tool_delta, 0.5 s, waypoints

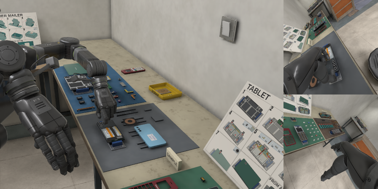R -183 393 537, 0 100 0, 82 0 -58, 96, tips 15 -12 123, 21 106 124, 4 106 125, -13 107 122, -28 104 102. L -149 609 1050, -3 100 -4, -46 2 89, 22, tips 17 -21 107, 17 -72 108, 6 -43 74, -10 -41 66, -21 -39 60. Base. Camera 647, 1 42 91, 100 -2 0

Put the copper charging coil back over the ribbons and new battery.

R500500500 L438503493501498425510t499506501i499493501m500500500r500500500l500500500 B500500500
